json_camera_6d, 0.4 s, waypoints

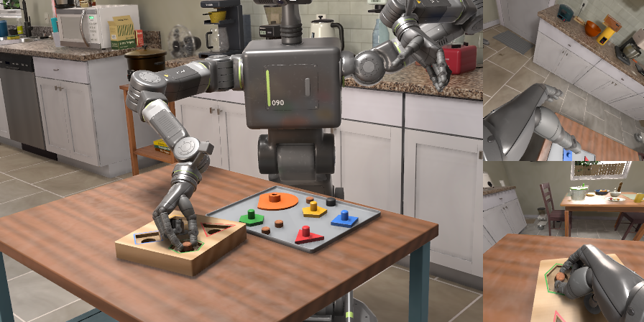R -120 173 1361, 38 88 -28, -82 18 -55, 9, tips 15 29 125, 15 61 126, 7 44 71, -10 41 63, -22 40 57. L 420 -210 1507, -39 74 -54, -92 -37 15, 96, tips 15 12 123, 21 -106 124, 4 -106 125, -13 -107 122, -28 -104 102. Base. Camera 595, -6 -96 -29
{"right": {"position": [-0.120, 0.173, 1.361], "rotation": [0.439, -0.434, -0.787, -0.815, 0.176, -0.552], "gripper": 0.009, "thumb": [0.015, 0.029, 0.125], "index": [0.015, 0.061, 0.126], "middle": [0.007, 0.044, 0.071], "ring": [-0.010, 0.041, 0.063], "little": [-0.022, 0.040, 0.057]}, "left": {"position": [0.420, -0.210, 1.507], "rotation": [0.088, -0.559, -0.825, -0.916, -0.370, 0.153], "gripper": 0.096, "thumb": [0.015, 0.012, 0.123], "index": [0.021, -0.106, 0.124], "middle": [0.004, -0.106, 0.125], "ring": [-0.013, -0.107, 0.122], "little": [-0.028, -0.104, 0.102]}, "base": [0.000, 0.000, 0.000]}

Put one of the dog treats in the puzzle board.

{"right": {"position": [-0.120, 0.174, 1.361], "rotation": [0.439, -0.429, -0.789, -0.816, 0.176, -0.550], "gripper": 0.012, "thumb": [0.015, 0.026, 0.125], "index": [0.015, 0.064, 0.126], "middle": [0.007, 0.044, 0.070], "ring": [-0.010, 0.041, 0.064], "little": [-0.021, 0.040, 0.057]}, "left": {"position": [0.421, -0.210, 1.508], "rotation": [0.088, -0.558, -0.825, -0.916, -0.370, 0.153], "gripper": 0.096, "thumb": [0.015, 0.012, 0.123], "index": [0.021, -0.106, 0.124], "middle": [0.004, -0.106, 0.125], "ring": [-0.013, -0.107, 0.122], "little": [-0.028, -0.104, 0.102]}, "base": [0.000, 0.000, 0.000]}
